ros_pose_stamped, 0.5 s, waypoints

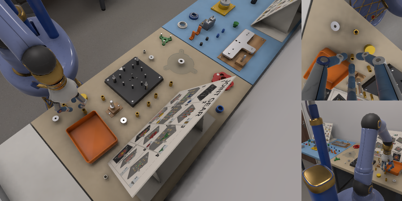R 408 87 919, -1 0 -100, -31 95 0, 26, tips 0 -21 146, 18 10 146, -18 10 146. Base. Camera 810 146 1517, -38 29 -88, 56 83 3
pose: {position: {x: 0.4085, y: 0.0866, z: 0.9185}, orientation: {x: 0.155, y: -0.988, z: 0.002, w: 0.004}}
gripper: {position: 0.0264}
thumb: {thumb_x: 0.0000, thumb_y: -0.0214, thumb_z: 0.1465}
index: {index_x: 0.0183, index_y: 0.0105, index_z: 0.1461}
middle: {middle_x: -0.0184, middle_y: 0.0105, middle_z: 0.1461}
base: {forward: 0.0000, left: 0.0000, turn_left: 0.000}

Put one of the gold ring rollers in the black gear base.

pose: {position: {x: 0.4222, y: 0.1044, z: 0.9175}, orientation: {x: 0.295, y: -0.955, z: -0.001, w: 0.004}}
gripper: {position: 0.0271}
index: {index_x: 0.0189, index_y: 0.0105, index_z: 0.1460}
middle: {middle_x: -0.0189, middle_y: 0.0105, middle_z: 0.1460}
